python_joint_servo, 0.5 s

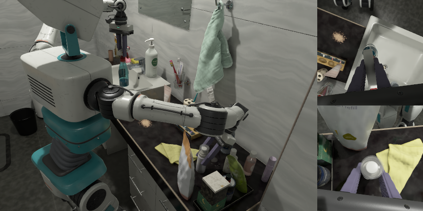R joints 95 70 -118 78 -65 92 -143, 343 -449 73, -42 28 -86, 56 83 -1, 41. L joints 135 30 -122 82 -52 91 -128, 488 200 354, -1 0 -100, -19 98 0, 21. Torso joints 381. Base. Camera -342 -742 778, 67 53 -52, 64 -77 3
right.servo_j([1.661, 1.226, -2.056, 1.354, -1.126, 1.609, -2.504])
right.gripper.move(0.041)
left.servo_j([2.360, 0.529, -2.130, 1.423, -0.900, 1.596, -2.240])
left.gripper.move(0.021)
torso.move(0.381)
base.move(0.000, 0.000, 0.000)

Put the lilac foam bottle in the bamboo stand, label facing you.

right.servo_j([1.755, 1.250, -2.015, 1.469, -1.154, 1.636, -2.191])
right.gripper.move(0.038)
left.gripper.move(0.017)
